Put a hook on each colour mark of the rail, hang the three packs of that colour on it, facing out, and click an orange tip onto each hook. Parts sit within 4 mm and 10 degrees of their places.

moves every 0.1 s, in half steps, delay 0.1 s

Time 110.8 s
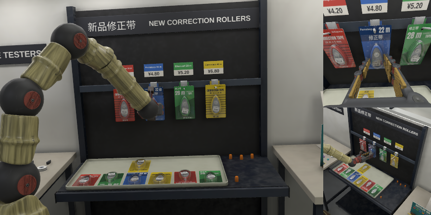C509 R487570664505521598600501495046e430489533

R498500500500500500516
hold
hold
hold
hold
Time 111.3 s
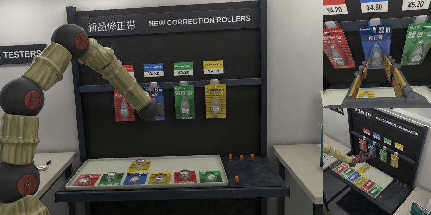C509 R487571665505521598600501495047e431490534

hold
hold
hold
R499496494
R497494479
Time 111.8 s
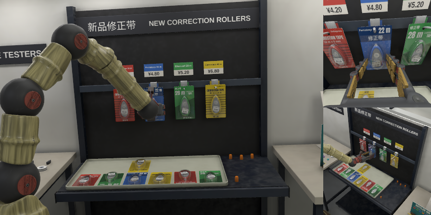C509 R487571665505521598600501495062e431490534

R494494465500498498500
R493498457498490488500
R491504459493480475500
R489514462487468460500
R484520468484456450500
